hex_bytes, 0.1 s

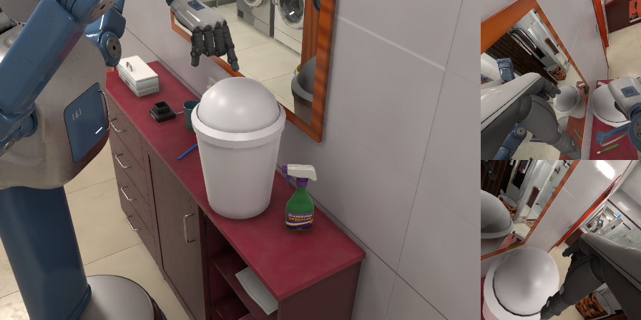R -75 664 1388, 14 97 -18, 74 -22 -63, 97, tips 21 -16 175, 22 143 178, 9 62 106, -14 57 94, -30 55 85. L -49 417 1588, 0 100 0, -94 0 33, 136, tips 21 15 175, 30 -148 177, 6 -149 178, -18 -150 173, -40 -147 146. Camera 1160, 0 59 81, 100 0 0

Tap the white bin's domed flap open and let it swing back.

83A7898037E97F78294A18008008008008008008008008008008008008008008007FF7FB802800800800000800800800800800800800800800800800800800800800
